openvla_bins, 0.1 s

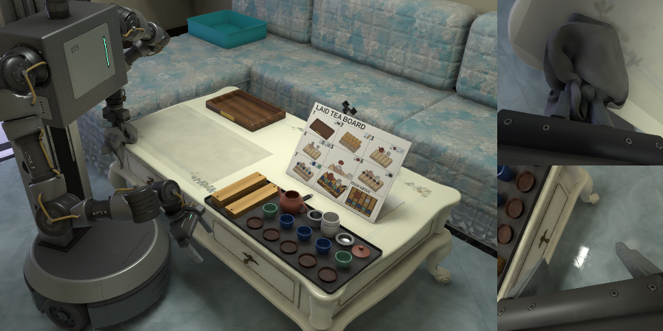R -132 231 1410, 49 74 46, -20 61 -77, 110. L -570 -141 2104, -2 84 54, 91 24 -34, 23. Base. Camera 1505, 0 -84 -54

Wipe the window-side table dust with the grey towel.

128 128 128 128 128 128 255 116 120 140 128 122 124 33 128 128 128
